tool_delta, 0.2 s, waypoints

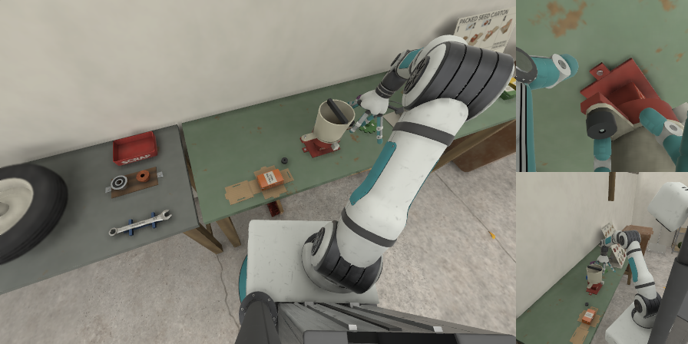R 406 625 572, -24 97 -9, -91 -26 -32, 75, tips 0 -45 147, 112 -36 130, 27 36 146, -27 38 147, -112 -36 130. Base. Camera 1581, 0 88 48, 100 0 0

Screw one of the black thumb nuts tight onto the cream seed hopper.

R499501500499500500491t500505500i501500499m497497500r502496500l499500499 B500500500
